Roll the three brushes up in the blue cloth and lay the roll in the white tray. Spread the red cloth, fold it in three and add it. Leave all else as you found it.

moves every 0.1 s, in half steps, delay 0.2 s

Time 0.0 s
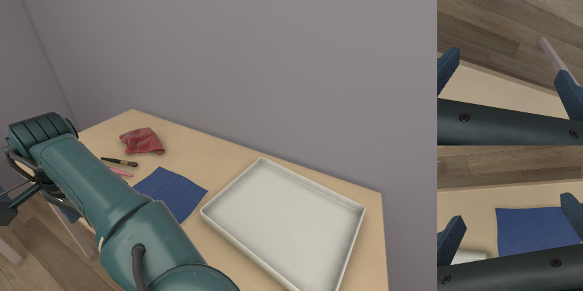C536 R439596307500600499407500537110e495552259 L354607337500600501408499538110e282564319

hold
B503498498
B512492494
B524485488
B536478482
B544472478
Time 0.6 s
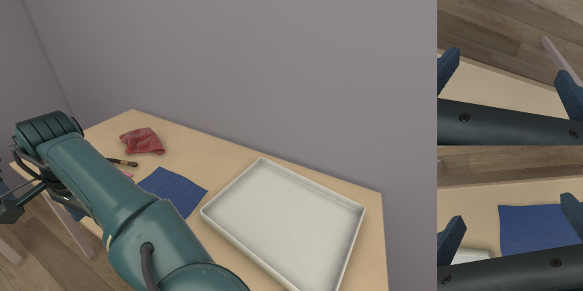C536 R443596308500600499408500538110e498552259 L358607339500600501408500539110e285564321

B548469476
B550467474
B549468474
B545471477
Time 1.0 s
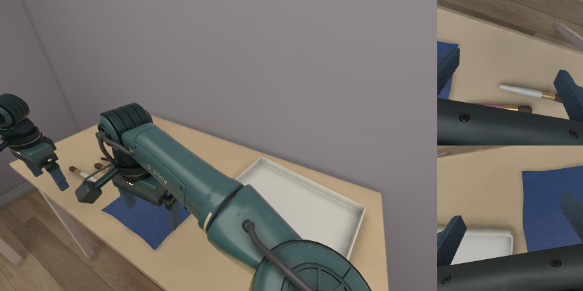C536 R468596317500600499411500545110e517552264 L386607353500600501411499545110e309564339

B538476481
B530481485
B518489490
hold
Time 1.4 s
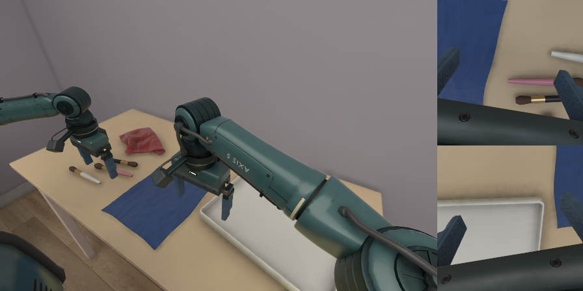C536 R493596323500600499414500551110e540552267 L413607365499600501414499551110e337564357

hold
hold
hold
hold
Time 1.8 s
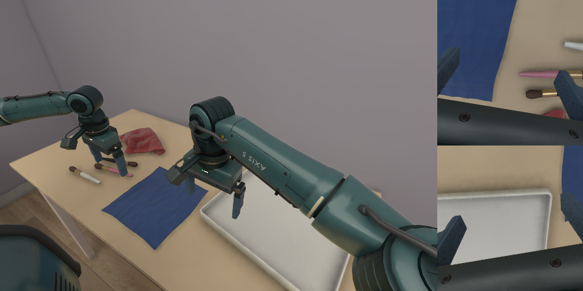C536 R497596324500600499414500552110e545552267 L417607367500600501415499552110e344564361

hold
R494504499498514508460 L488506516500520500460
R486508496497532516460 L476514533500544500460
R478510494495548524460 L464522549500564500460
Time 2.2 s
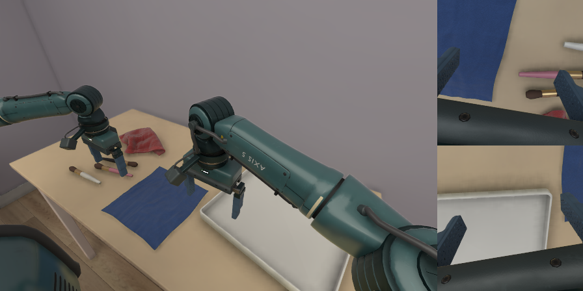C536 R496596324499600499415500553110e544552267 L417607367500600501416499554110e344564361

R474512495492560532460 L455526561500580500460
R470512497492566536460 L449528567500590500460
R470512497492568536460e519520464 L451528568501590498460
R470512497492568536461 L452526566501588498463
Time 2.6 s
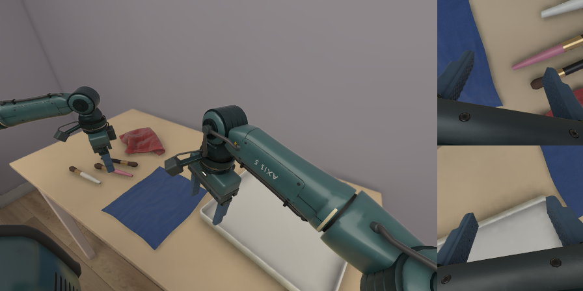C536 R492598323479598499443488581075e547556265 L409612379500600500454500589075e338567358

R472512498492568536500 L453524560502584501500
R472510498492568536500 L462520549502568501500
R473510501492568536500 L475514535500548500500
R475510502493566534500 L487508518500526500500
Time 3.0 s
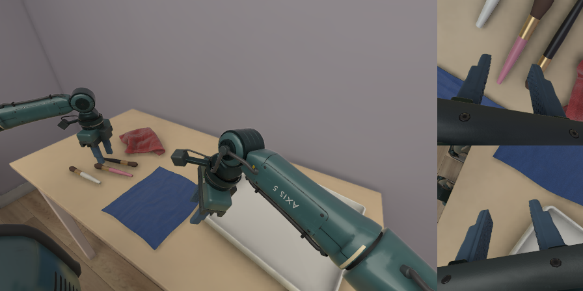C536 R485601323455589511495486599039e551561256 L398617392500600500516500599039e334570355

R479508502494562532500e508508453
R484506501495548526500 L499500502e501494498
R488504501496534518500 Le500492500
R494502499498518508500 L500500500
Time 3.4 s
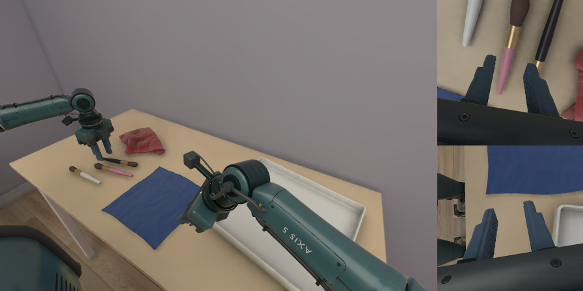C536 R480603323444577531544496590032e554565246 L396619396500600500532500595034e333571355

hold
hold
hold
L507516499
L512534497502500501500
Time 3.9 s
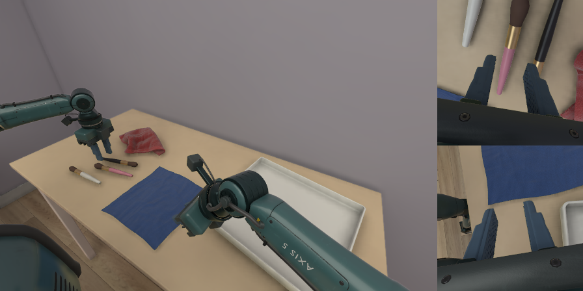C536 R479603323444574536554500584032e554565243 L396619396500600500532500595034e333570355

L515552496
L514558498
L508552497
L503538499
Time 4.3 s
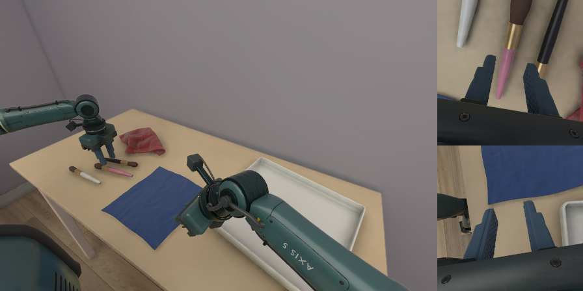C536 R479603323444575536554500584032e554565243 L398625395500600500531500595034e334571356

R500500500 L500520500
L500506500
hold
hold
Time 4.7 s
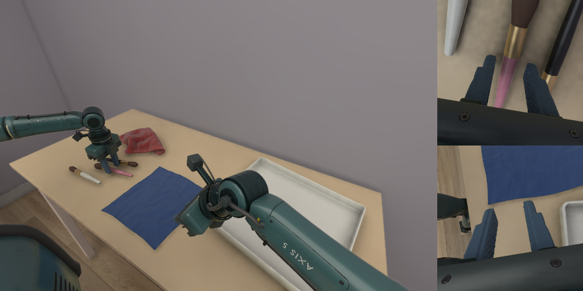C536 R479603323444575536554500584032e554565243 L399634395500600500532500595034e335574356

hold
L500500500
L500504500
L500508500
L500508500
L500508500
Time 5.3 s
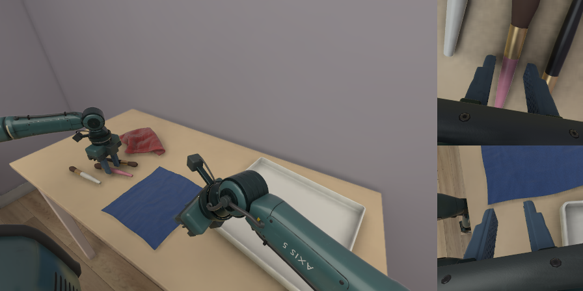C536 R479603323444575536554500584032e554565243 L399635395500600500531499595034e335574356

L500510500
L500510500
L500510500
L500510500
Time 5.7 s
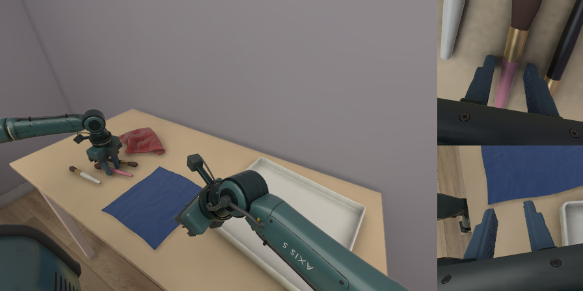C536 R479604323444575536554500584032e554565243 L399637395500600500531500595034e335574356

L500508500
L500500500
hold
hold
hold
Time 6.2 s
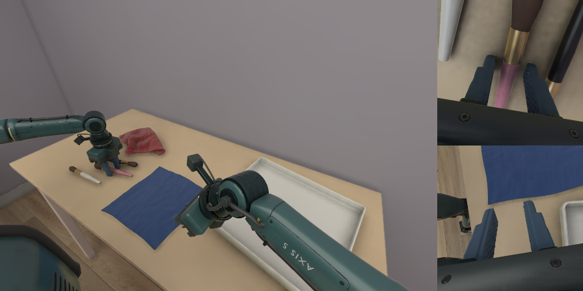C536 R479603323444575536554500584032e554565243 L399637395500600500531500595034e335575356

hold
hold
L498498499500500500474
L498494499
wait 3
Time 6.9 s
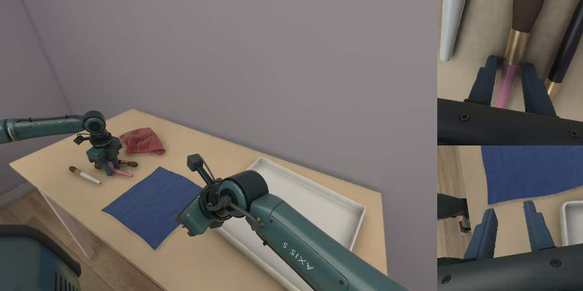C536 R479603323444575536554500584032e554565243 L399637395500600500531500595025e335575356

hold
hold
hold
L500478500
L503456499
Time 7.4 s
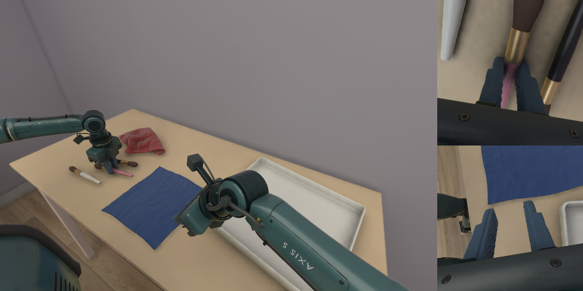C536 R479603323444575536554500584032e554565243 L399637395500600500531500595016e335575356

L515444491
L529444480499502502500
L552460464499508502500
L574480450500512500500
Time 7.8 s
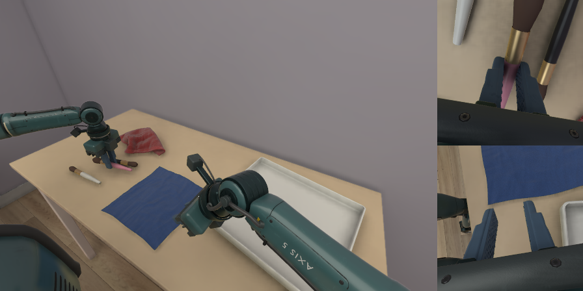C536 R479603323444575536554500584032e554565243 L401627394500600501532499595016e335573356

L584494442498514499500
L588500439498514499500e556496530
L588502437500512500500
L591500436500512500500
